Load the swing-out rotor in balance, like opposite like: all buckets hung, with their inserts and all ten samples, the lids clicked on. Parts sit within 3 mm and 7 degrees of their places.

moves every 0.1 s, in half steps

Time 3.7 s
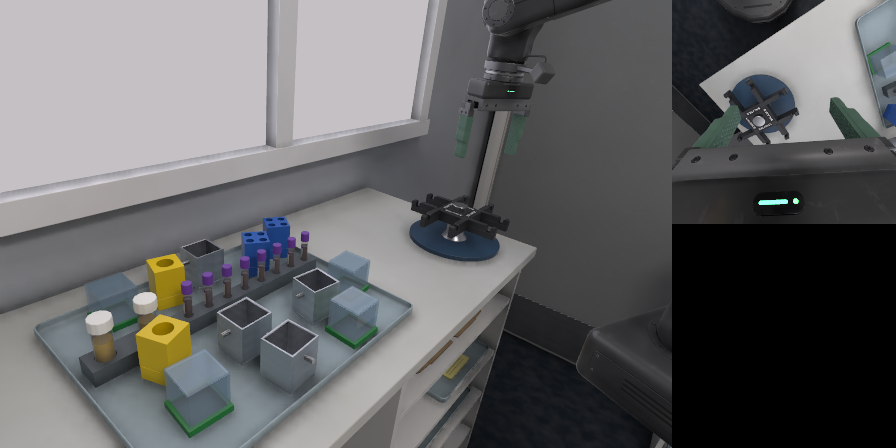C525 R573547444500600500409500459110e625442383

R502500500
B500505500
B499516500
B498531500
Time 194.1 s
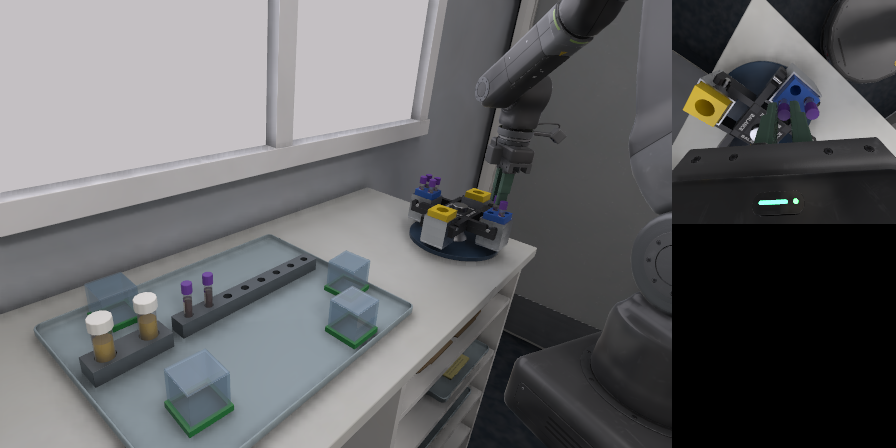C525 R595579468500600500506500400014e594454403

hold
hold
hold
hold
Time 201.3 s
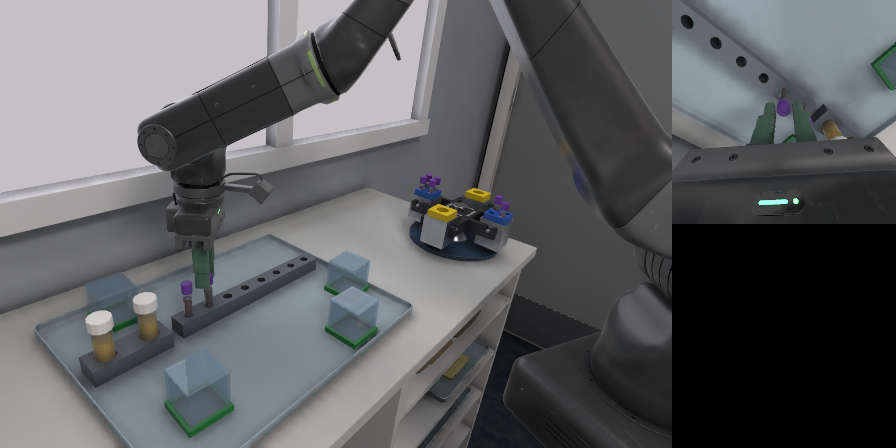C525 R457591390501600500506500400020e526477363

R502498500500500502495
hold
R504498501500500500495
hold
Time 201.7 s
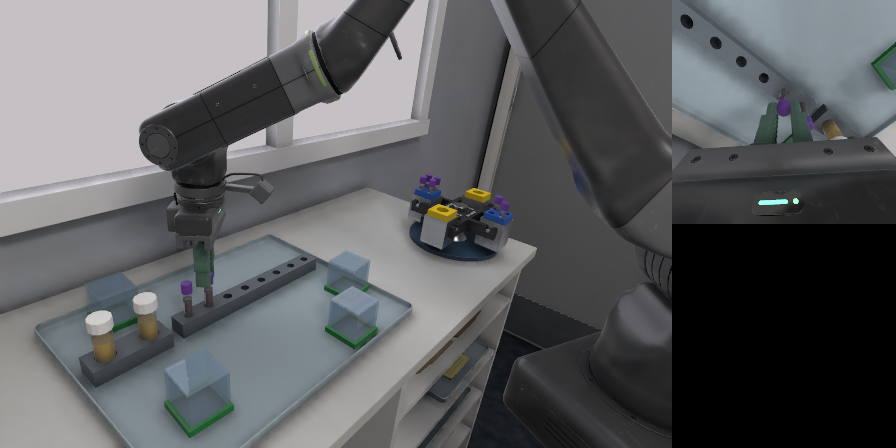C525 R457591390500600500506500400014e526477363

R502498498500500500495
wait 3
R502484500
R502468500
R502452500
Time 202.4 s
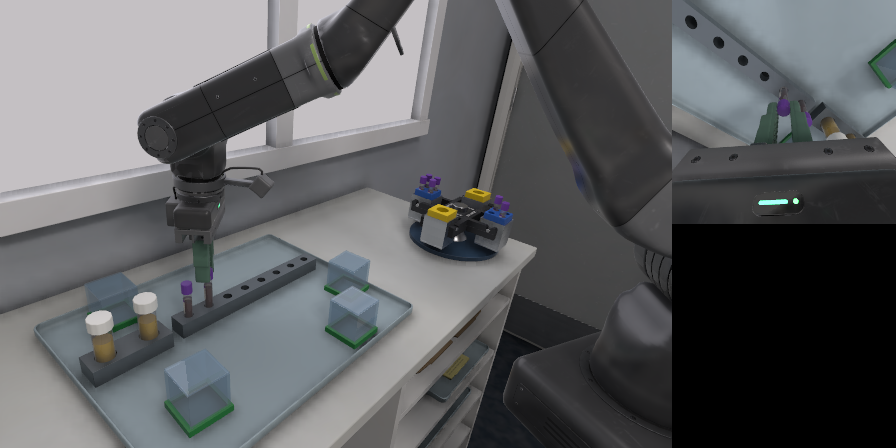C525 R457587390500600500506500400014e528475363

R506444501
R523446511
R545456522
R566462535
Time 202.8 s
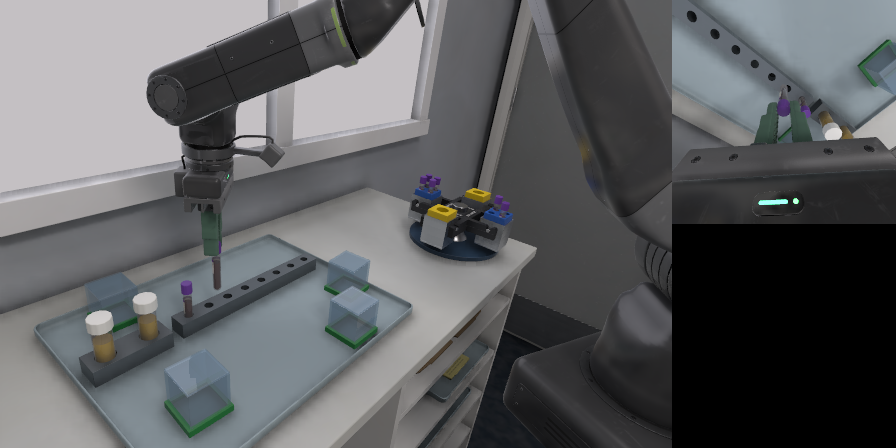C525 R461577393500600500506500400014e534468363

R581462543
R588466548
R590470548
R592472551
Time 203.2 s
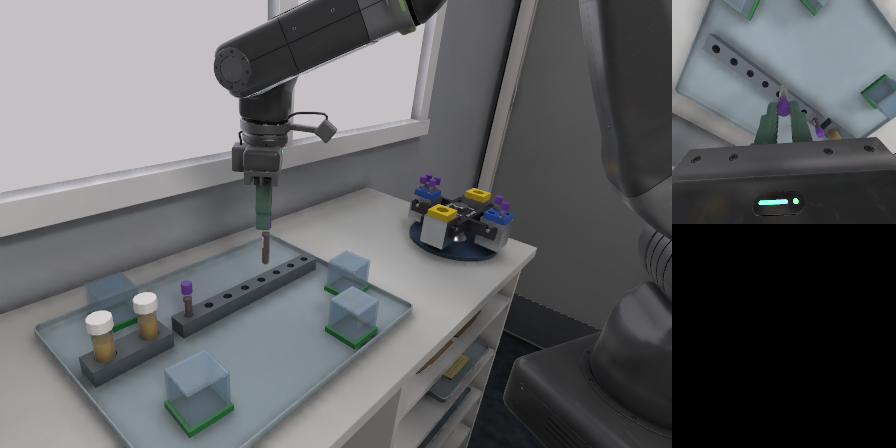C525 R479570403500600499506499400014e547459367

R592472551
R592474551
R592476549
R594478549
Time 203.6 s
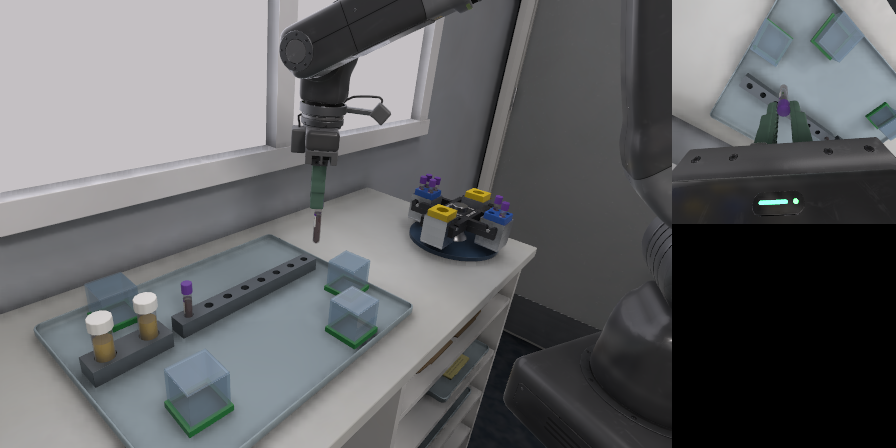C525 R499564414500600499506499400014e561452370

R594478551
R592478551
R592480551
R594480551
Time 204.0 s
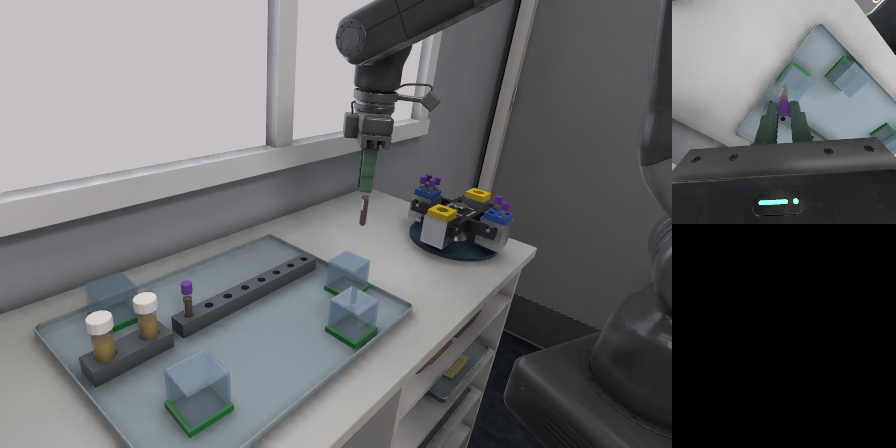C525 R519560425500600499506499400014e573447372

R594480551
R594482549
R592484551
R592484551
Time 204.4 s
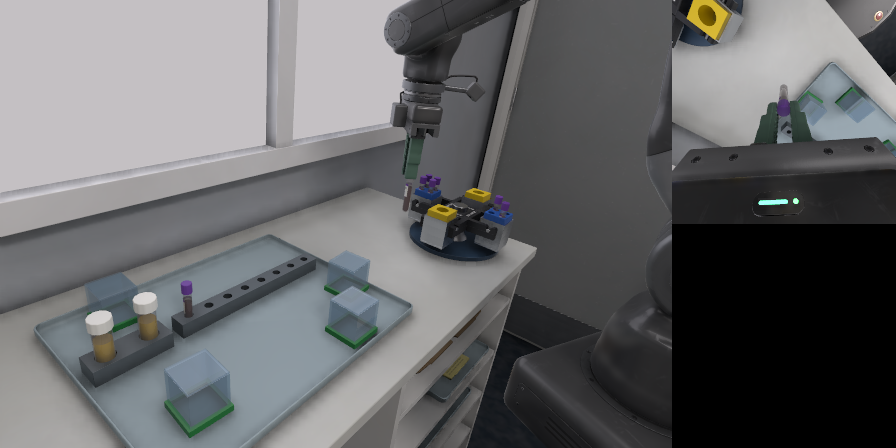C525 R539556436500600499506499400014e583445373

R592484551
R594486551
R594486551
R592488551
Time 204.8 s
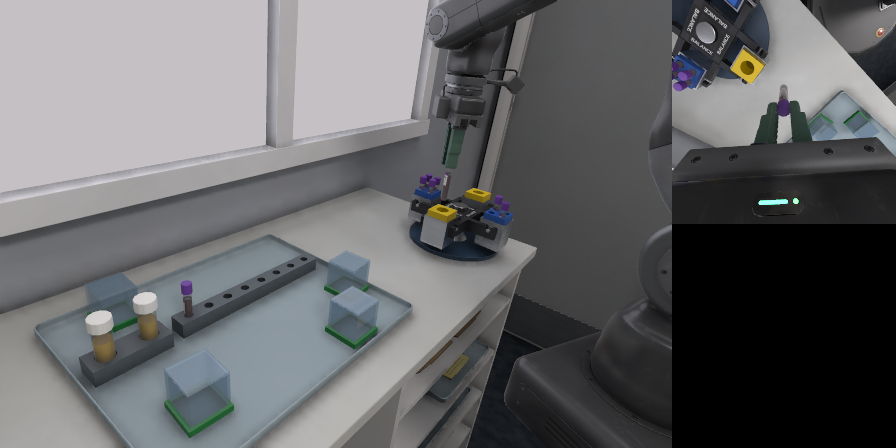C525 R560553447500600499506499400014e590444376

R592490551
R592494551
R590496550
R583502545
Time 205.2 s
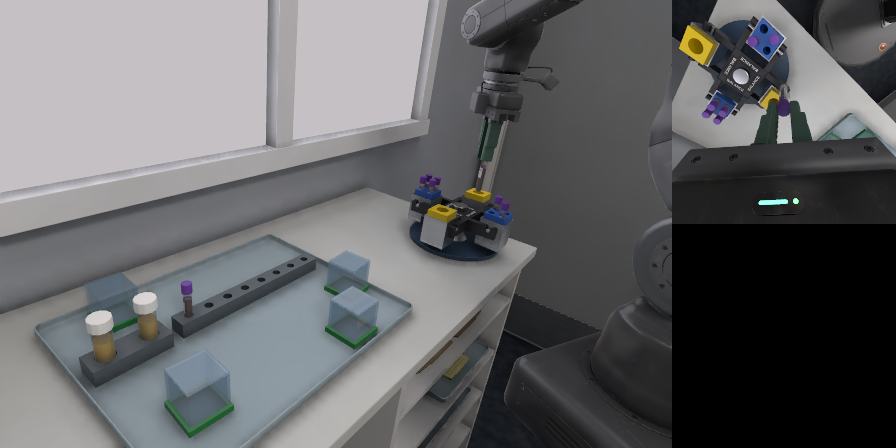C525 R580552458499600499506499400014e594445381

R570510537
R545524524
R521538511
R506542501
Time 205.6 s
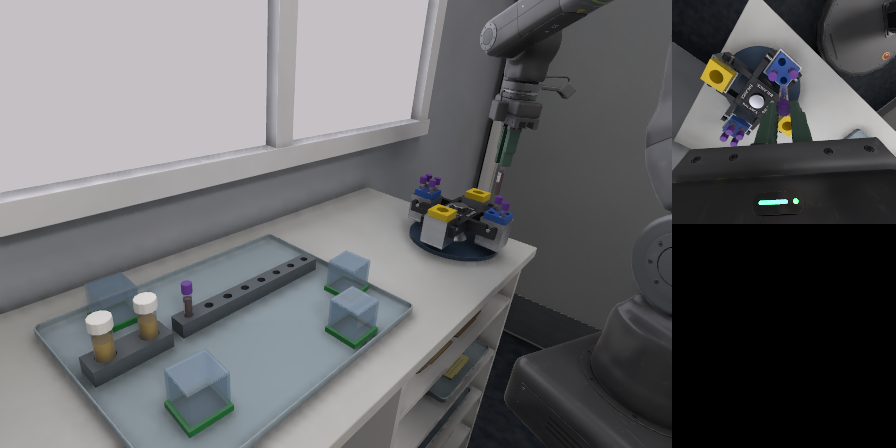C525 R590557464500600499506499400014e596447388

R500534498
R500518498
hold
hold
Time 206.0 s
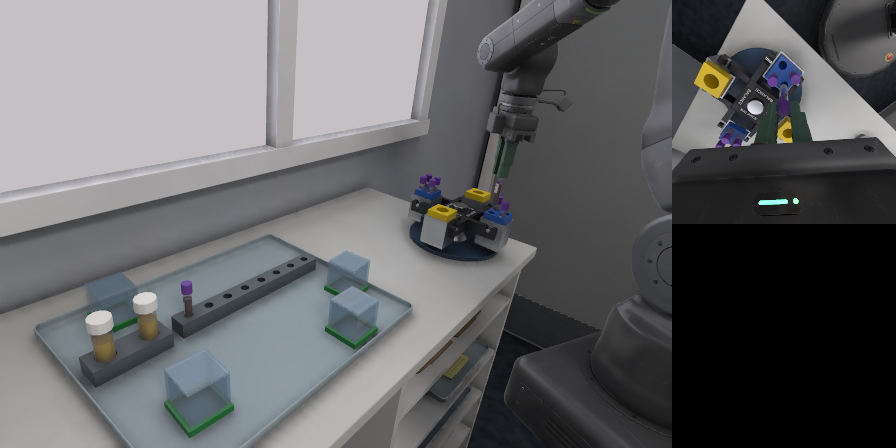C525 R590562464500600500506500400014e595448390

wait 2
R498500498
R497500496
hold
R500498498
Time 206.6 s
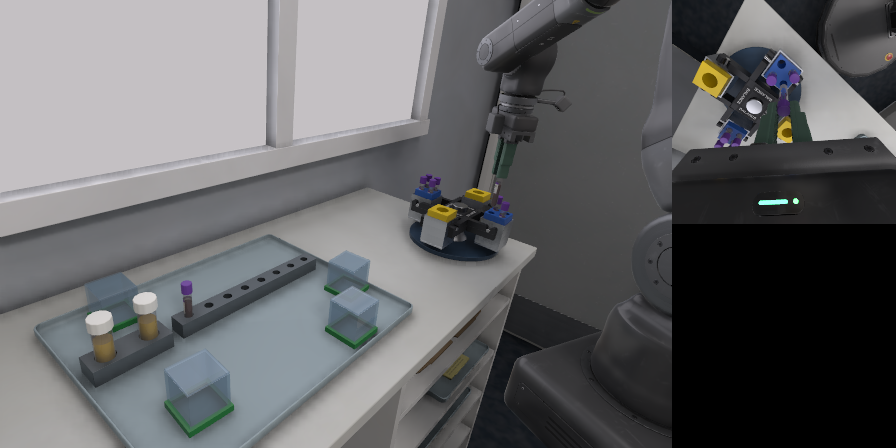C525 R590562464500600500506500400014e595448390

hold
hold
R500508498
R498516498
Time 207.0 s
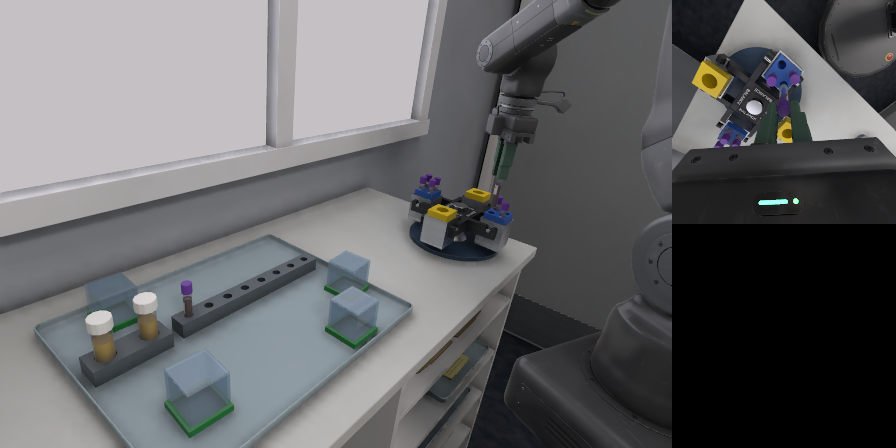C525 R590563464500600499506499400014e595448391

R498520498
R500522498
R500528498
R500534498
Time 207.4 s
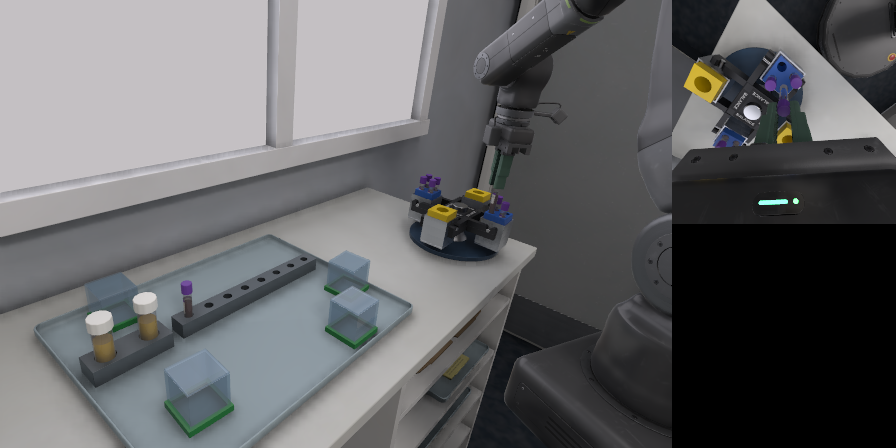C525 R590569464500600499506499400014e594449394

R500538498
R500538498
R500530500
R500522498
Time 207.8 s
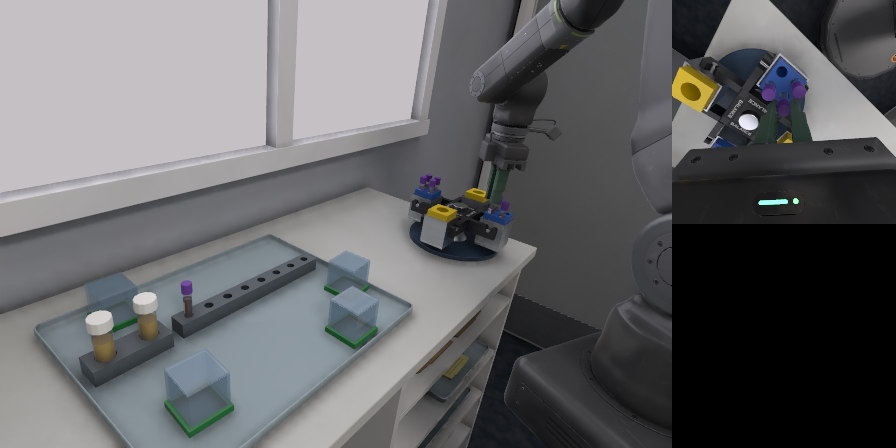C525 R590577464500600499506499400014e592452399

R500512498
R500506498
R500502498
hold
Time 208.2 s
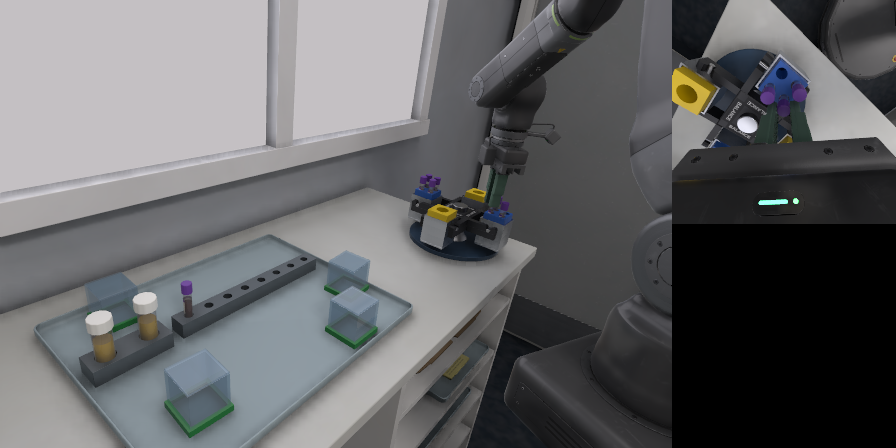C525 R590578464500600500506500400014e592453400

hold
R500500498500500500510
R500500498500500500508
hold
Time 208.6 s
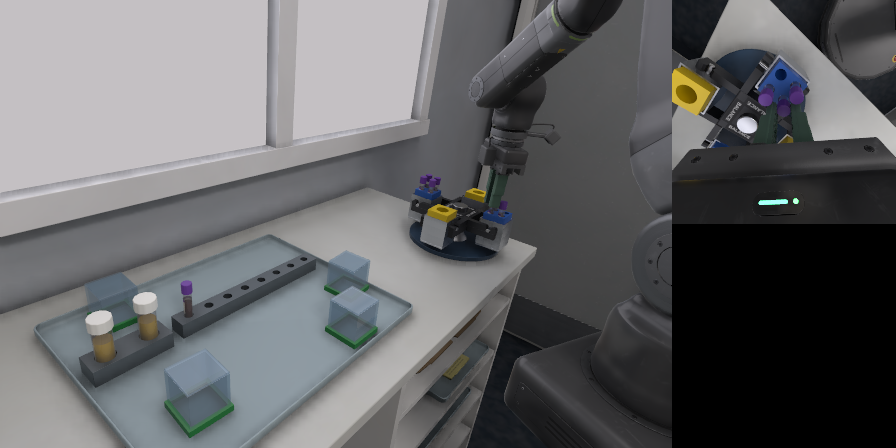C525 R590578464500600499506499400024e592453400

R500498498
hold
hold
hold
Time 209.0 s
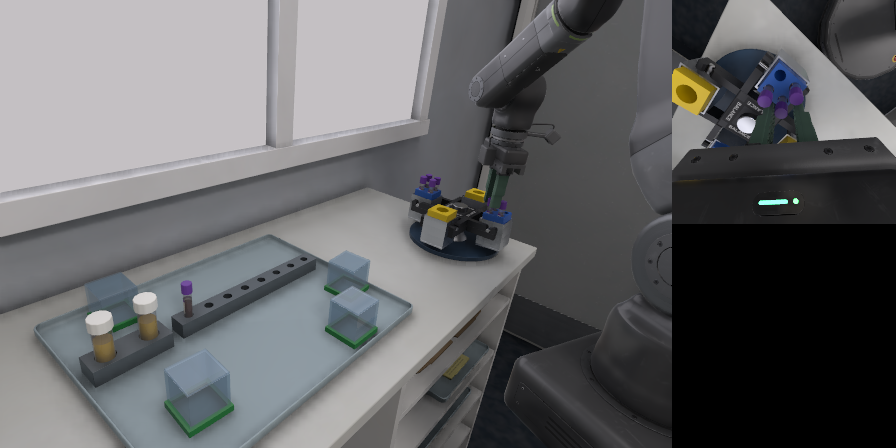C525 R590578464500600499506499400022e592453400

hold
hold
hold
hold
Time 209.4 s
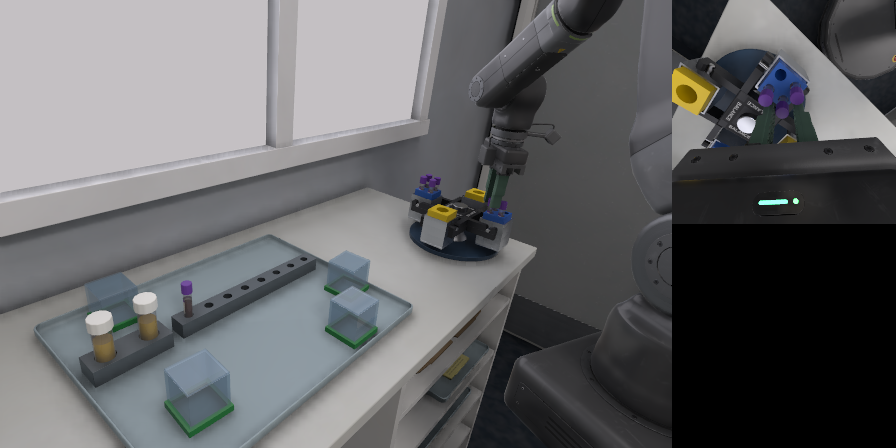C525 R590578464500600499506499400022e592453400

hold
hold
hold
R500484498
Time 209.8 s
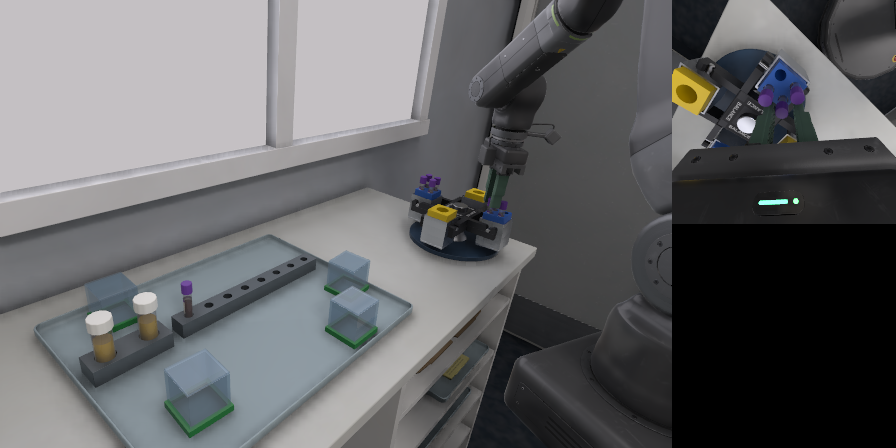C525 R590578464500600499506499400022e592453400

R499468496
R485462488
R468466480500500500503
R444474466
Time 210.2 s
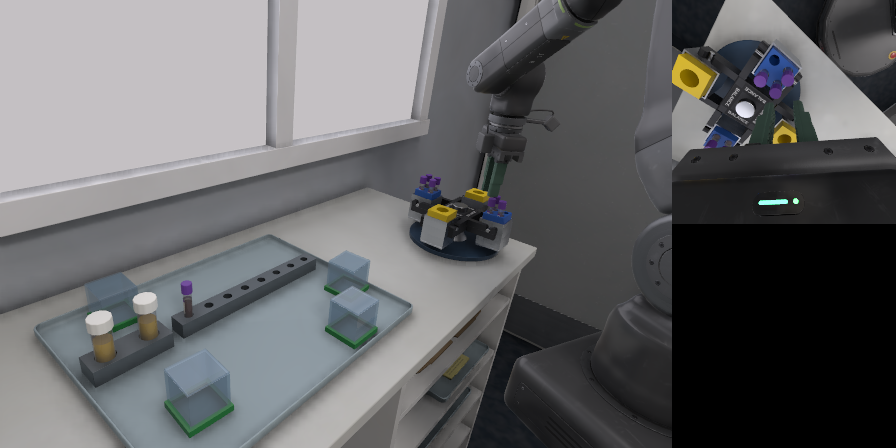C525 R585571461500600499505499400022e592450394

R423482454
R413488444
R409492442
R407496441
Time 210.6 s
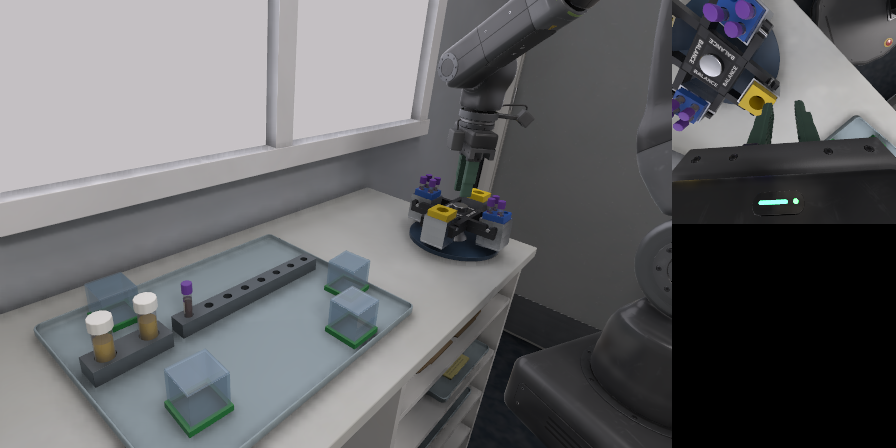C525 R566569449501600500506500400025e587447386

R407498443
R407500443
R407502443
R407502443
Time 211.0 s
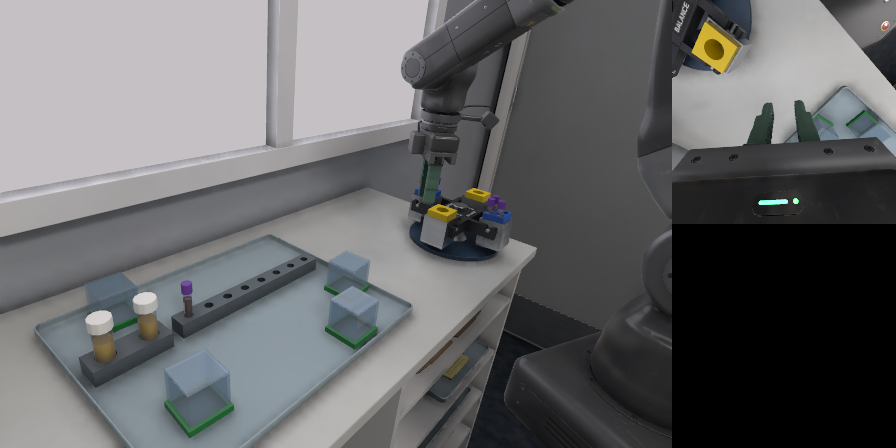C525 R545569437501600500506500400025e580447380

R407504443
R409504444
R408504446
R406506445
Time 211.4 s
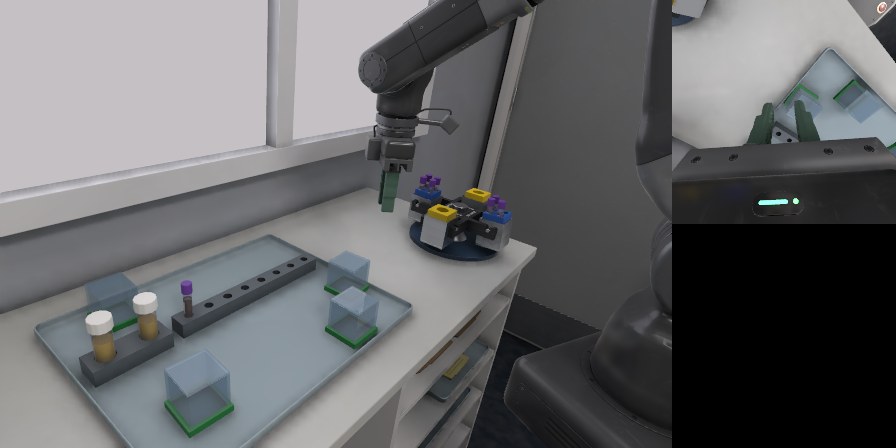C525 R525570425501600500505500400025e572448376

R407508443
R409506444
R409506444
R409508444
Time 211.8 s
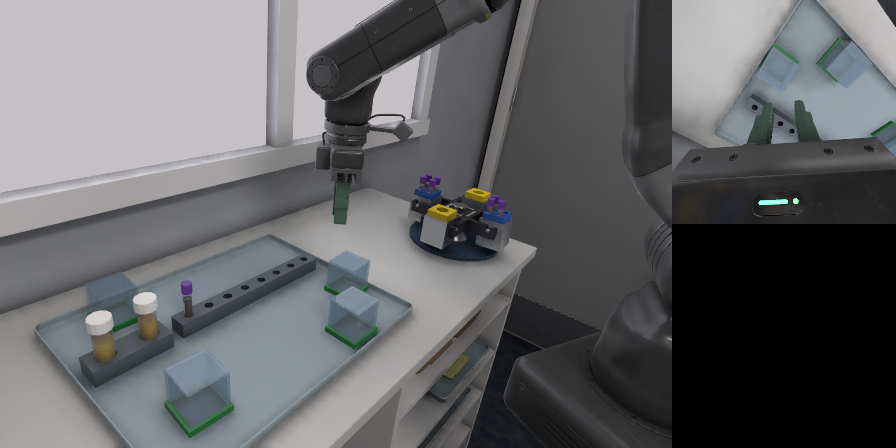C525 R504572413501600500505500400025e561452372

R408508446
R408508446
R411508444
R411510444
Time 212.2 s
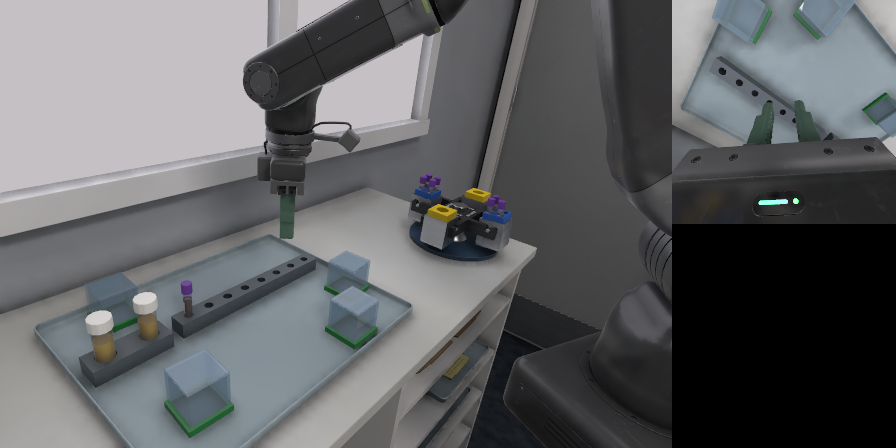C525 R484574401501600500506500400025e549458367

R411512444
R408512446
R410512446
R418514449
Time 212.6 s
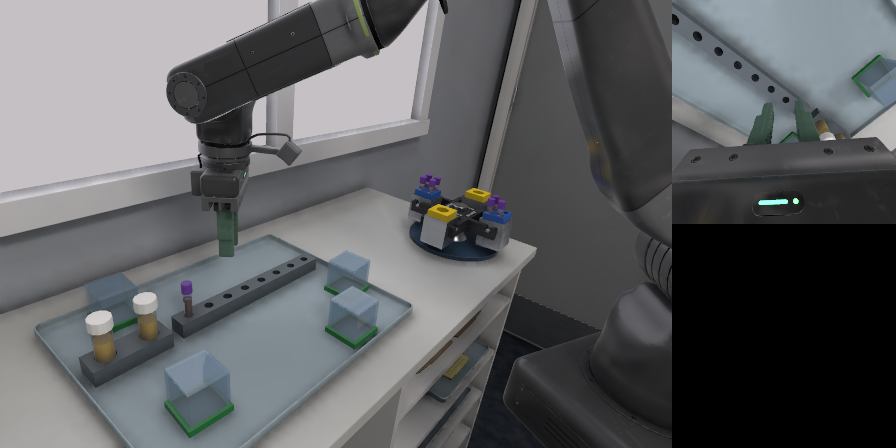C525 R463577389501600500505500400025e537466362

R427514454
R448512467
R466508479
R485502490
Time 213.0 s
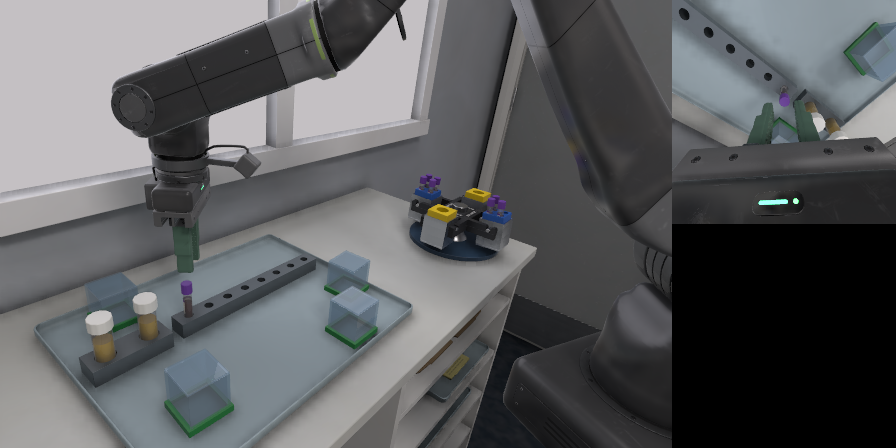C525 R453580383500600499506499400025e529473359

hold
hold
hold
R502500500502500500500
hold
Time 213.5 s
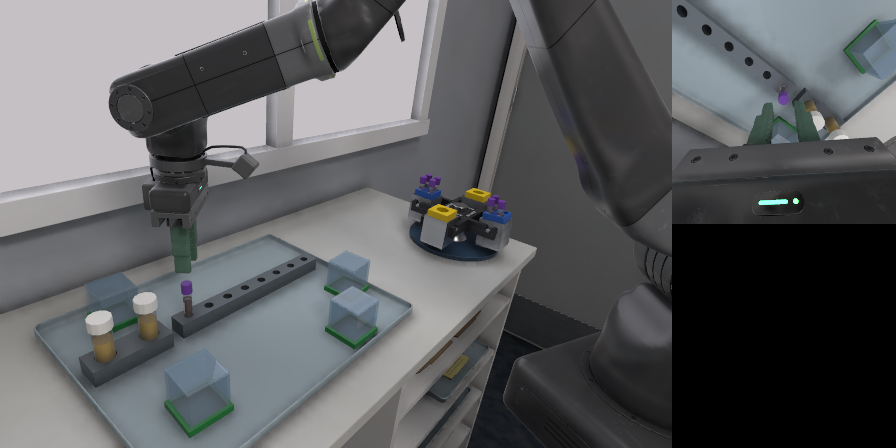C525 R452580383500600500506500400025e528474359

R504512499
R504524501
R504532501
R502532500
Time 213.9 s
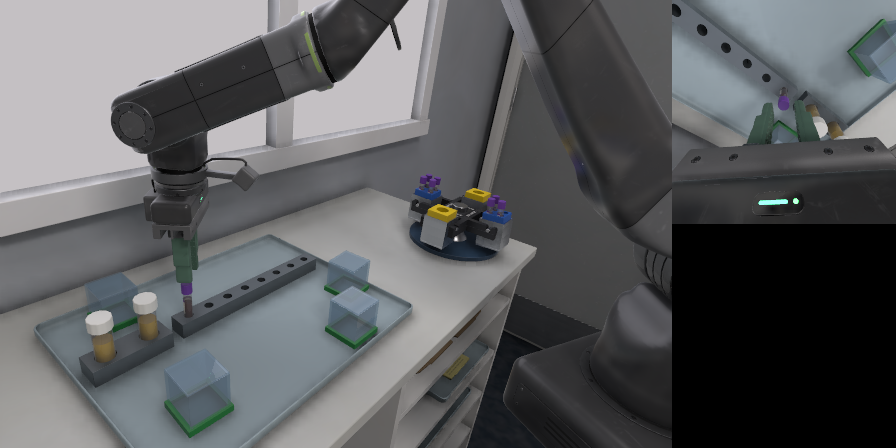C525 R453584383500600500506500400025e527475359

R502528500
R502522500
R502516500
R504510499
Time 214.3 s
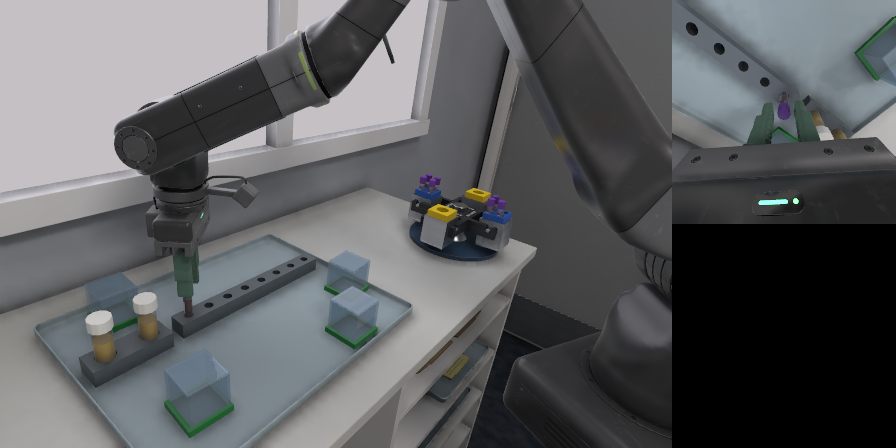C525 R453590383500600500506500400025e525478359

R502504498
R502500500
R502500500500500500495
hold
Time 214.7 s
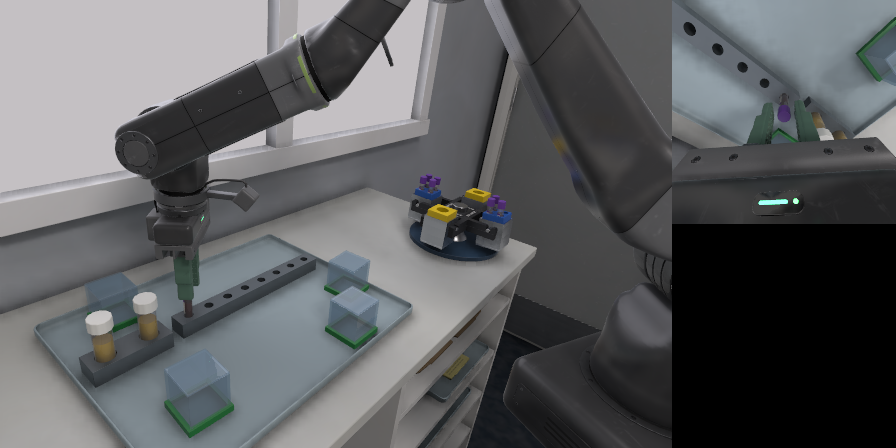C525 R453591383500600500506500400025e524478359

hold
hold
R502498498500500502495
hold
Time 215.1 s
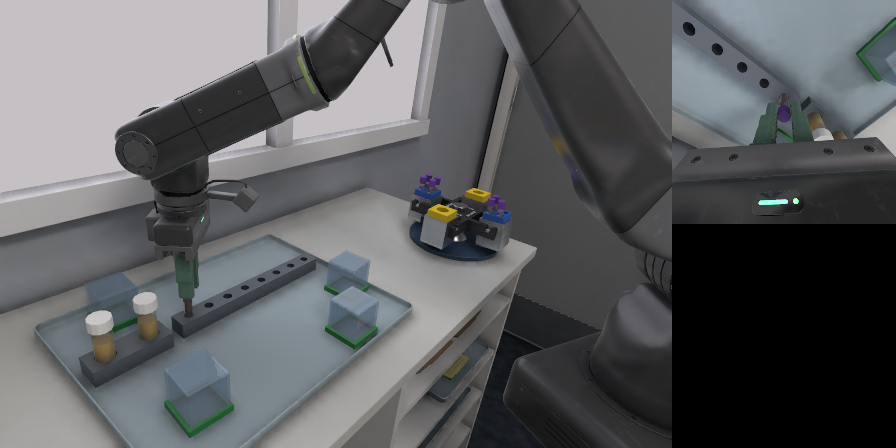C525 R453591383500600500506500400016e524478359

R502496500500500500495
hold
hold
hold
R502500498500500500495
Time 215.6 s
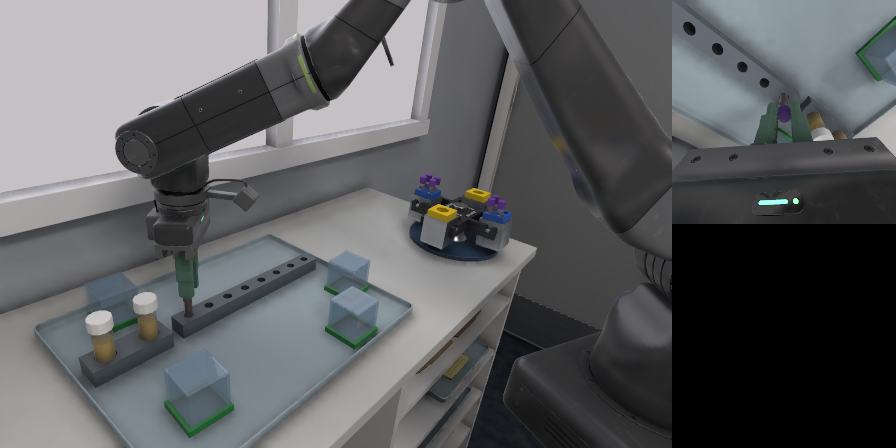C525 R453591383500600500506500400014e524478359

hold
R504500501
R506498501
hold
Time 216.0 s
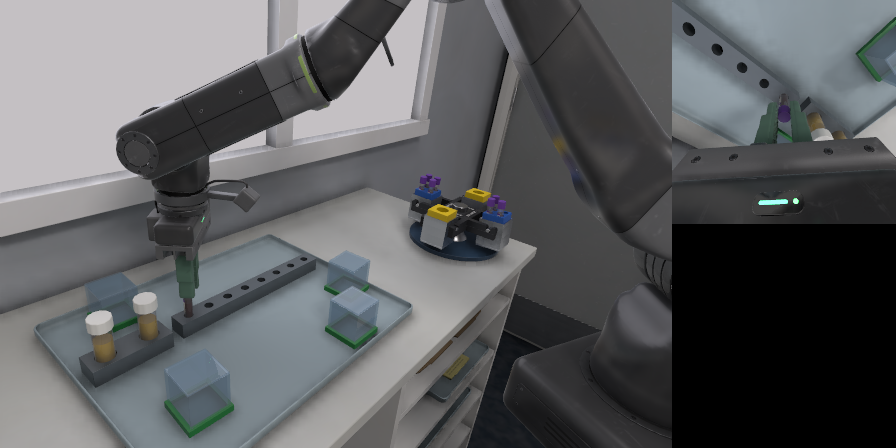C525 R453591383500600500506500400014e525478359

hold
hold
R502484500
R502468500
R504452501
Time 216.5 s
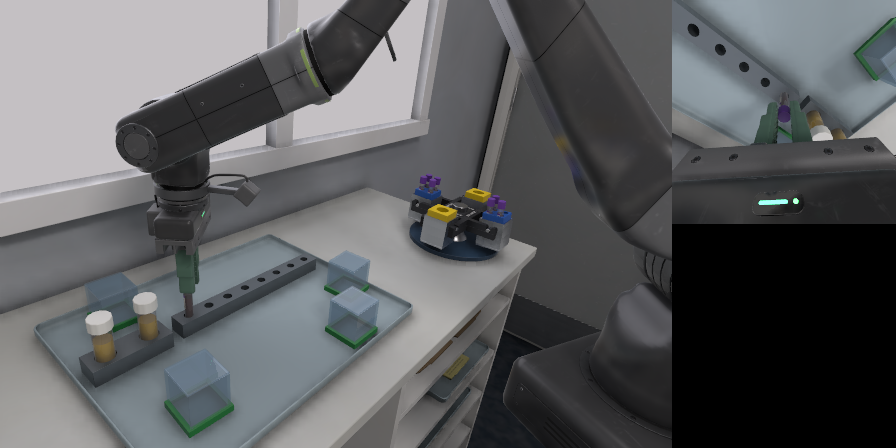C525 R453588383500600500506500400014e526477359

R510444503
R530448514
R553458527
R572464538
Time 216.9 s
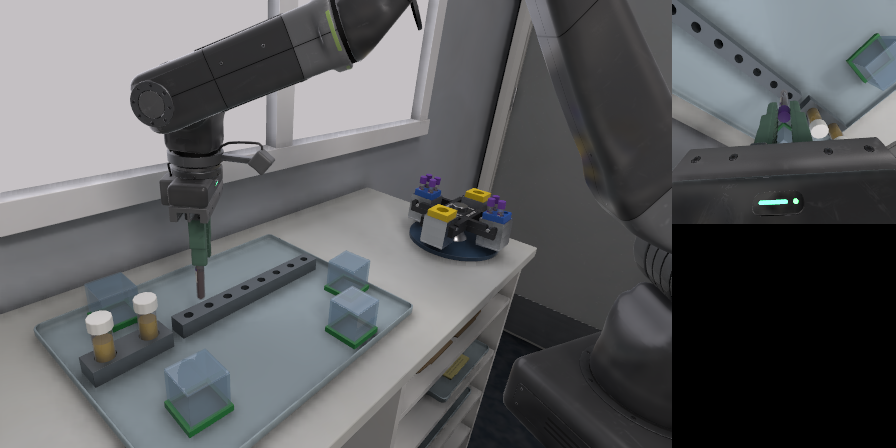C525 R459578386500600500505500400014e533469360

R585466546
R592468551
R594470551
R594472551
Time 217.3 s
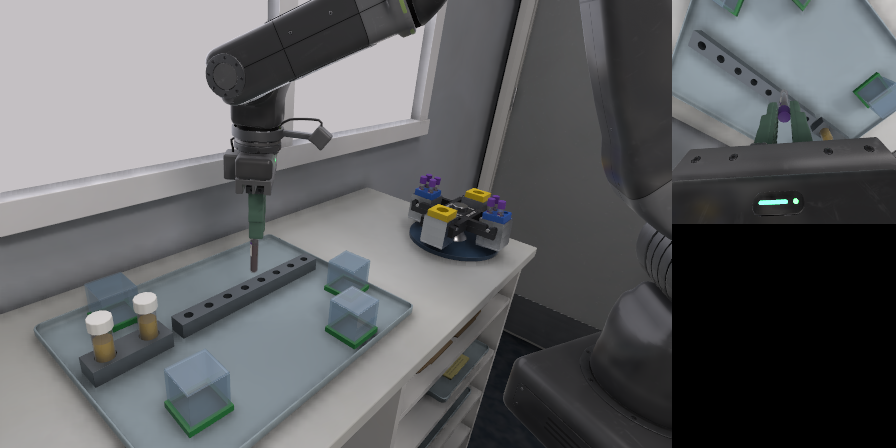C525 R478571397500600500505500400014e547459364

R594474551
R594476551
R594476549
R594478551
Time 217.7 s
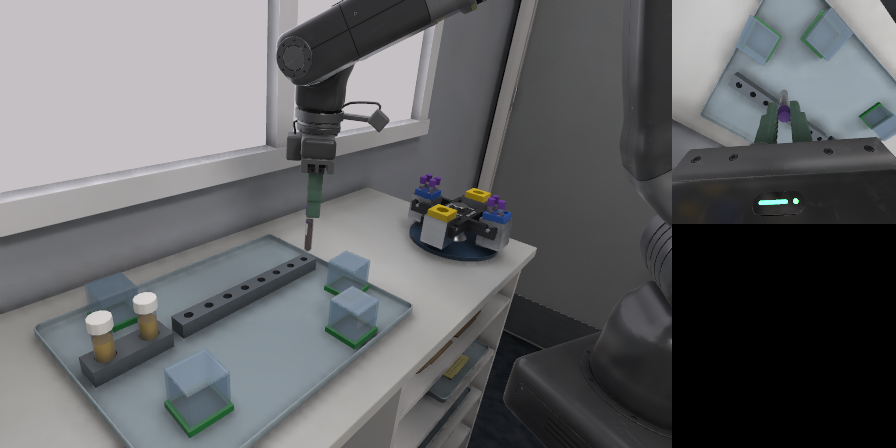C525 R498566408500600500506500400014e561451368

R596478551
R596480551
R594480551
R594480551
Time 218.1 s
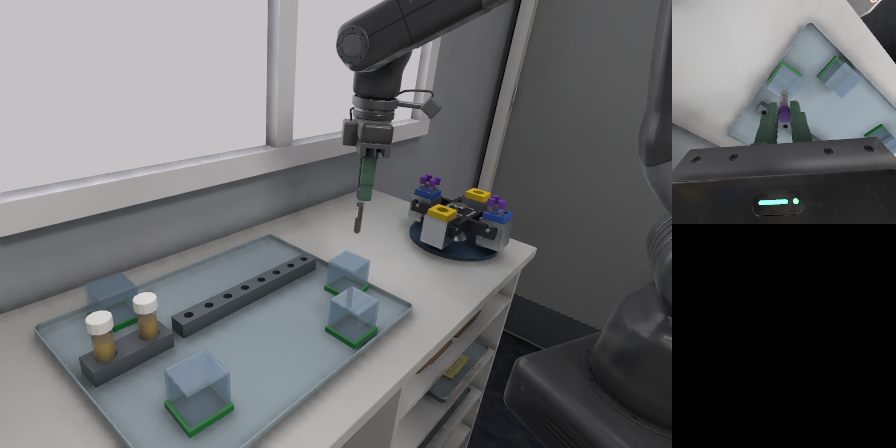C525 R518561419500600500506500400014e573447370

R596480551
R596482551
R594484553
R594484553
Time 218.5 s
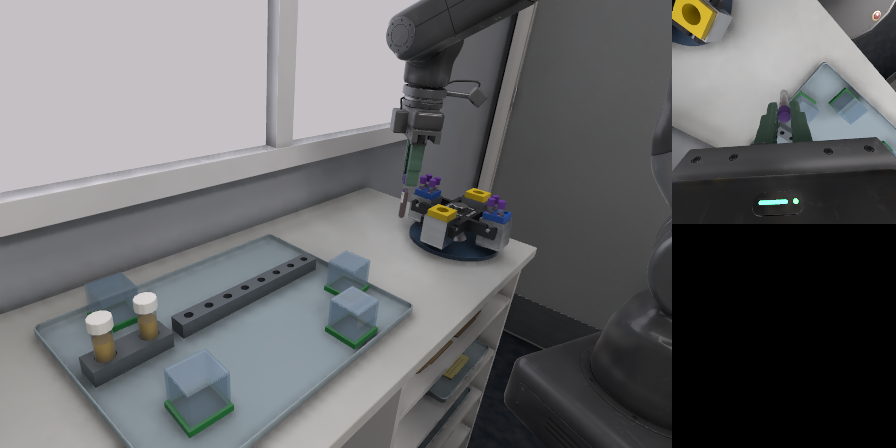C525 R539558430500600500506500400014e584444371

R594484551
R594484551
R594484553
R596486553
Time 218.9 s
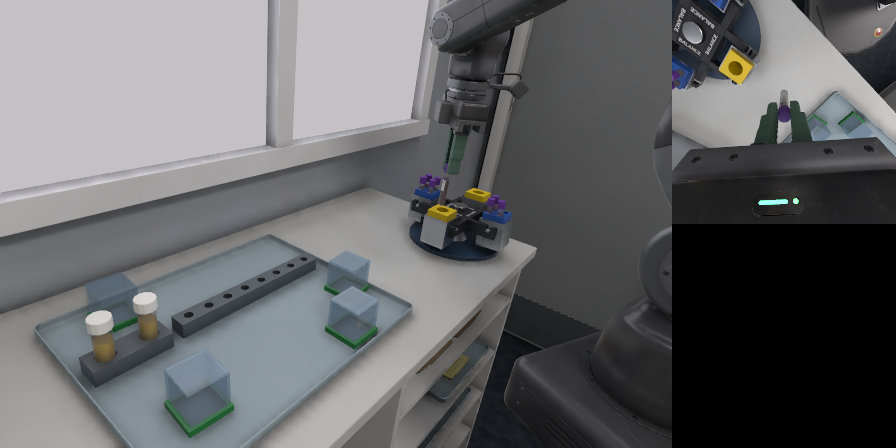C525 R559555441500600500506500400014e591443372

R596488553
R594490553
R594492553
R594494553
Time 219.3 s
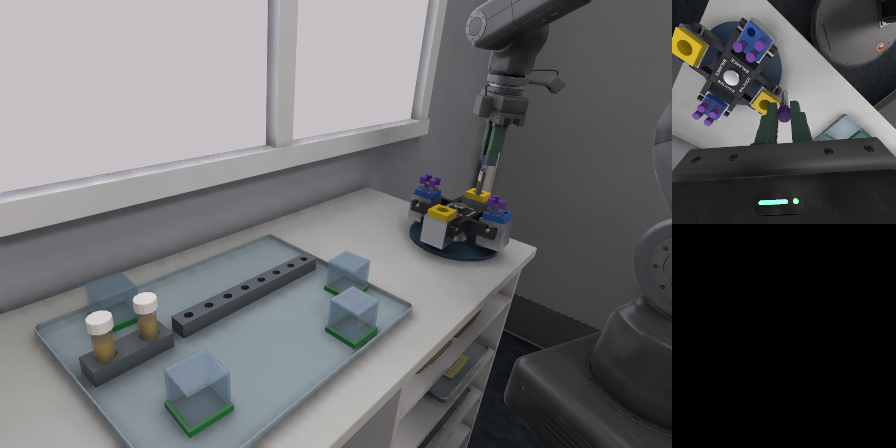C525 R580552453499600500506500400014e596443377

R594496551
R585502546
R569510539
R541528524
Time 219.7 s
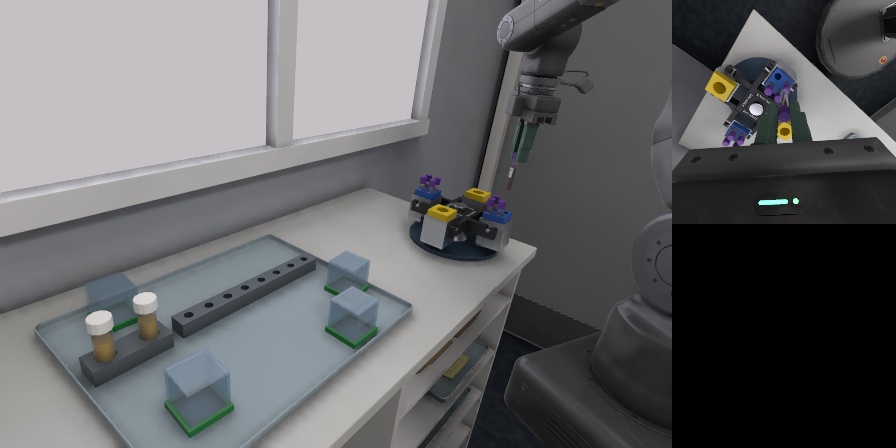C525 R598553463500600500506500400014e599445384

R519542511
R506542501
R500534498
R498520498
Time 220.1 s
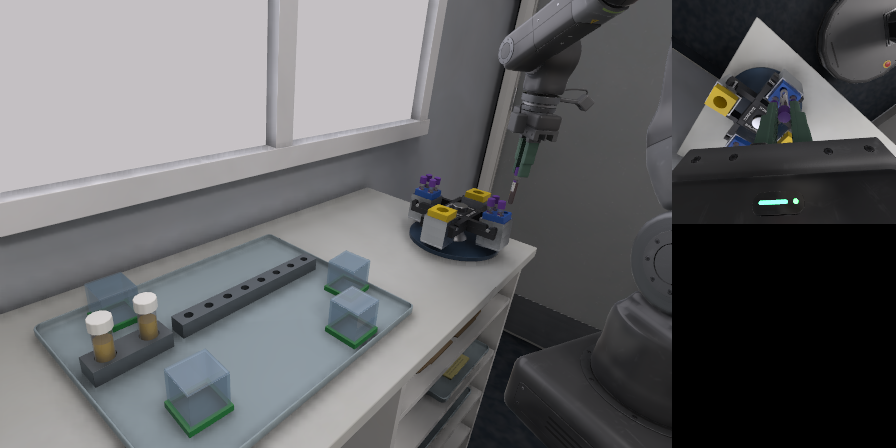C525 R601562464500600500506500400014e599447390

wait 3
R500498498
hold
R498496498
hold
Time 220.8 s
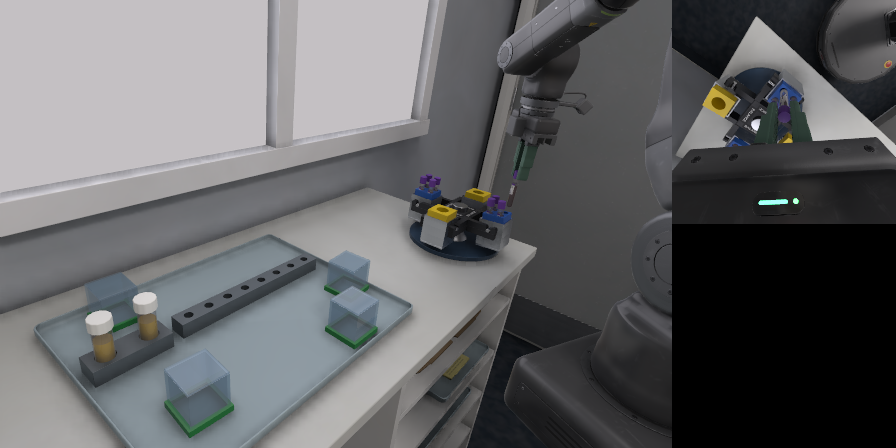C525 R601563464500600500506500400014e599447391

hold
hold
R498508500
R496516501
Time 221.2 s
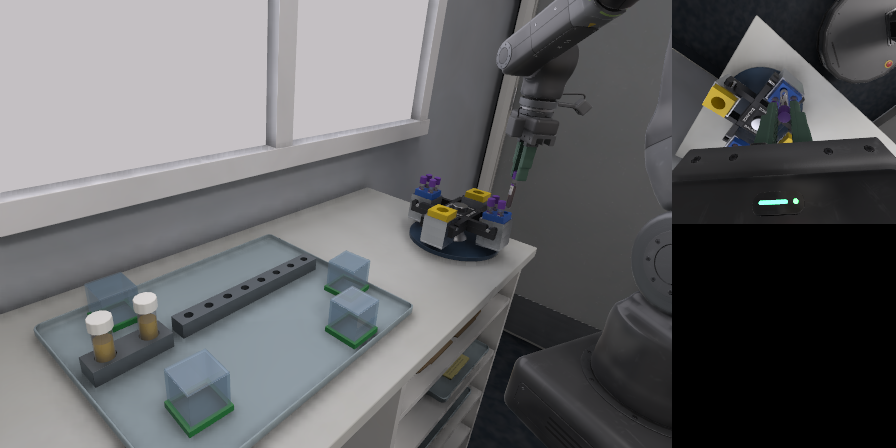C525 R600564465500600500506500400014e599448391

R496520499
R498522498
R500528498
R501534496
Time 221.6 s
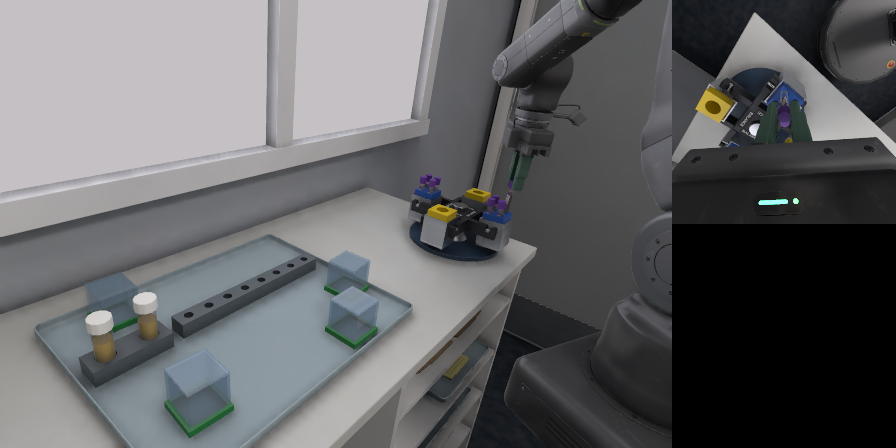C525 R600569465500600500506500400014e598449395

R503538496
R503538496
R502530498
R500522498
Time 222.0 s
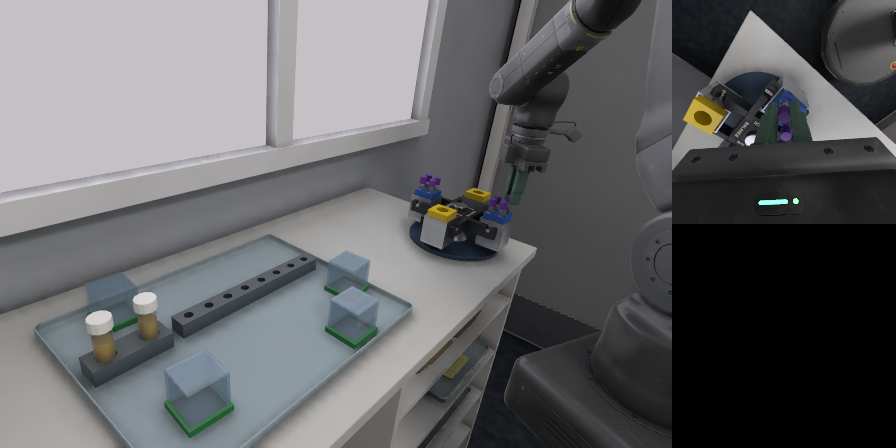C525 R600577465500600500506500400014e597452400

R500512498
R500506498
R500502498
hold
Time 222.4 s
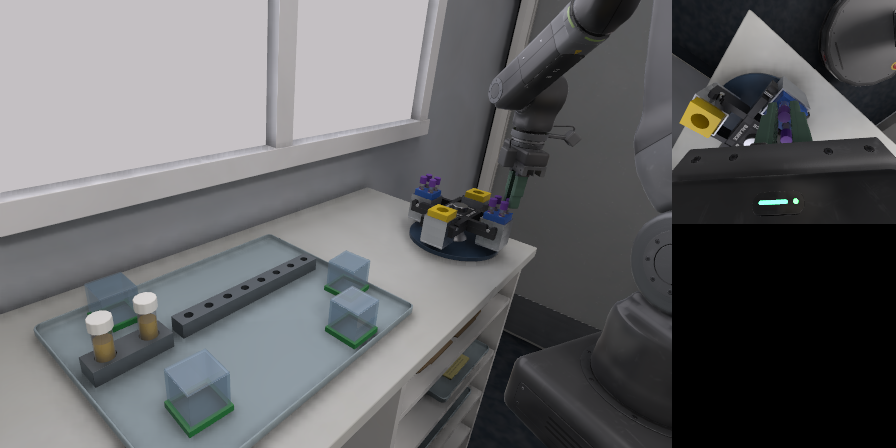C525 R600579464500600500506500400014e597452401

hold
hold
hold
R500498498500500500510
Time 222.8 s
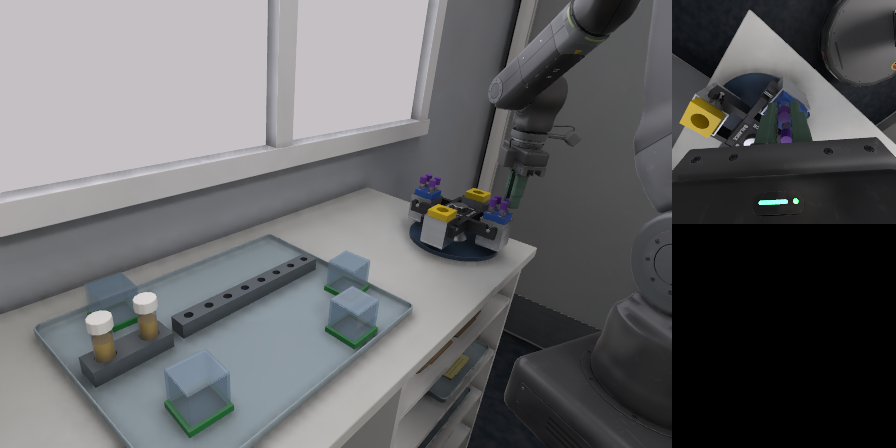C525 R600579465500600500506500400014e597452401

R500500498500500500508
hold
hold
hold
